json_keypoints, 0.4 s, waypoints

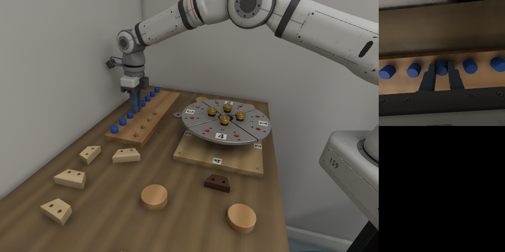R 682 -390 34, 0 1 -100, -32 -95 -1, 21. Base. Camera 575 338 388, -10 -86 -51, -99 9 6
{"arm": {"points": [681.9, -390.7, 154.2, 688.7, -370.2, 34.4, 675.5, -409.0, 34.0]}, "base": [0.0, 0.0, 0.000]}

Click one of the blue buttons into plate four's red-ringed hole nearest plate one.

{"arm": {"points": [682.4, -390.5, 162.8, 685.8, -379.9, 42.9, 679.4, -398.8, 42.7]}, "base": [0.2, 0.0, 0.000]}
